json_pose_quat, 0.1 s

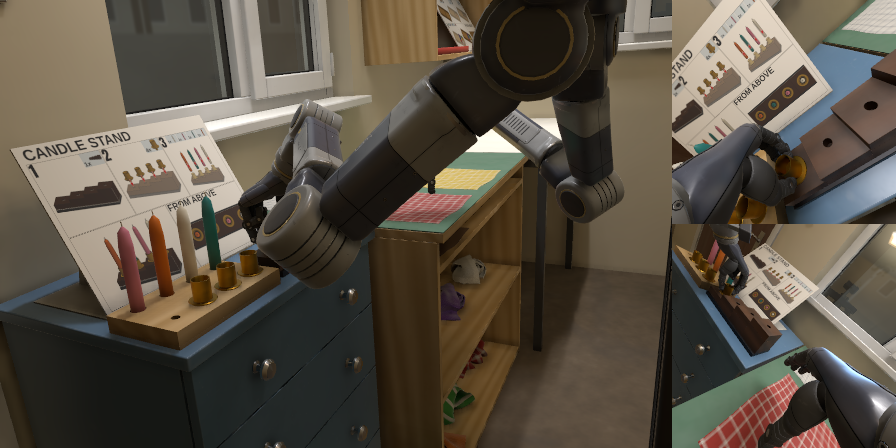R 436 -330 842, 27 14 -95, 84 45 31, 96, tips 15 -12 123, 21 106 124, 4 106 125, -13 107 122, -28 104 102. L 552 31 815, 3 3 -100, -100 -1 -3, 19, tips 14 -28 124, 25 -65 126, 6 -60 124, -10 -42 57, -22 -41 52. Base. Camera -28 791 1121, 48 -83 -29, -87 -48 -8
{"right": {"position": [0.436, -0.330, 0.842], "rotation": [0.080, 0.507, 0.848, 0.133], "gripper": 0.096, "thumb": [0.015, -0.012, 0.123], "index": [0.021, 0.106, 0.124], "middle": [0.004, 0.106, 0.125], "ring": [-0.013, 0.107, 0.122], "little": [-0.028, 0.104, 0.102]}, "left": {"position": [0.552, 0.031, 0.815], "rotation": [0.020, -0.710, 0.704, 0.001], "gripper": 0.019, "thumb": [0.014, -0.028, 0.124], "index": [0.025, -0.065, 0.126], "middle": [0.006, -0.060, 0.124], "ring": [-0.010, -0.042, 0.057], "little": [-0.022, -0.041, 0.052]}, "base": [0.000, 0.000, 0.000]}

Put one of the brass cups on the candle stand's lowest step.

{"right": {"position": [0.437, -0.330, 0.842], "rotation": [0.080, 0.507, 0.848, 0.132]}, "left": {"position": [0.551, 0.031, 0.806], "rotation": [0.018, -0.710, 0.704, 0.005], "gripper": 0.004, "thumb": [0.018, -0.046, 0.119], "index": [0.023, -0.052, 0.122], "middle": [0.006, -0.056, 0.123], "ring": [-0.010, -0.043, 0.056], "little": [-0.021, -0.041, 0.052]}}
